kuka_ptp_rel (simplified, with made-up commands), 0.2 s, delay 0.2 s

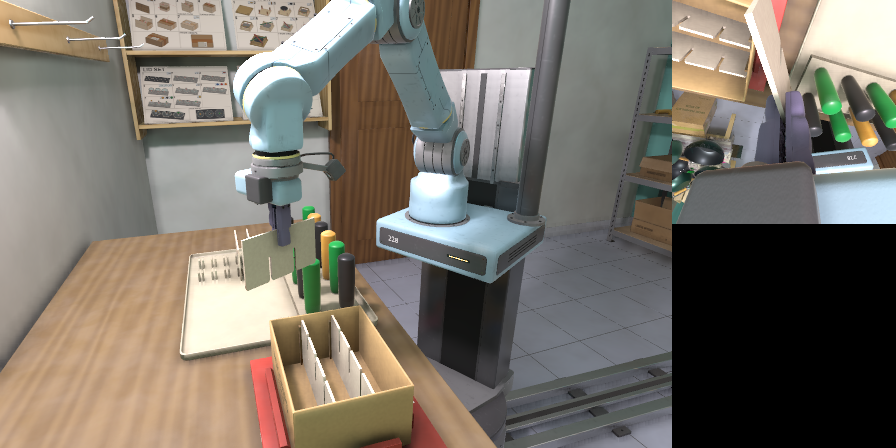R joints -10 41 -2 78 -19 72 -11, 649 90 212, 0 -1 -100, -1 -100 1, 2. Torso joints 515. Camera 996 536 427, -68 -66 -33, -69 72 -2

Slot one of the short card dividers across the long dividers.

PTP_REL {A1 -4.41, A2 4.49, A3 -2.13, A4 -8.74, A5 -0.35, A6 5.74, A7 8.83}
GRIP(0.0)
